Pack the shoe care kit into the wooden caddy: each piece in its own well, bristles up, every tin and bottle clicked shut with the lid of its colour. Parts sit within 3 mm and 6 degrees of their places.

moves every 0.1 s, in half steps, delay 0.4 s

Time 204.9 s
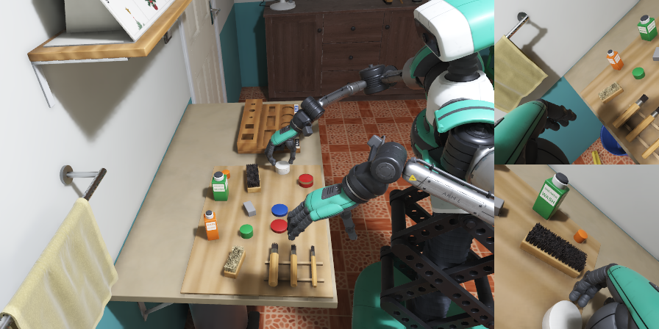C535 R512700536500600501400500509036t515520625i524572625m507572625r490540566l479539560e601654590 L523646397500600500596500472096t515512623i521394624m504394625r487393622l472396602e618623353

Rt501506498i500495499m500495499r500500499l500500499
Rt500502500i500499500m500499500r499500500l500501500
Rt500506498i500498499m500498499r500500499l500500499
Rt499498501i500501501m500501501r500500501l500500501
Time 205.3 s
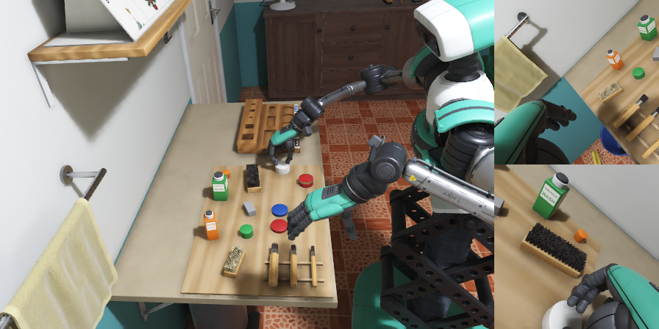C535 R512700536500600501400500509023t515528625i524565625m507565625r490540566l479539560e601654590 L523646397500600500596500472096t515512623i521394624m504394625r487393622l472396602e618623353

hold
R501504502t500497501
R501508502
R500512500
R500518500l500500499
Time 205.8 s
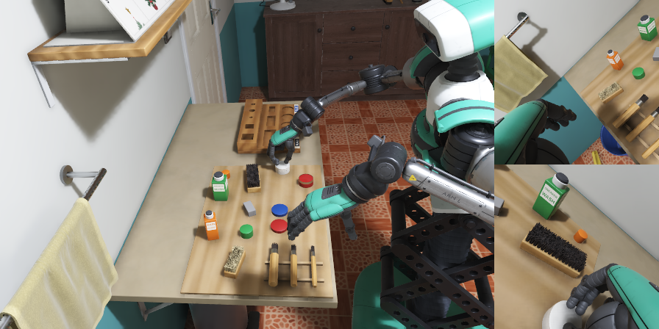C535 R512700536500600501400500509019t515530624i524564625m507564625r490540566l479539560e601654590 L523646397500600500596500472096t515512623i521394624m504394625r487393622l472396602e618623353

R501524502m500501500
R502530501i500501500
R502534501
R502538501t501501500m499502500
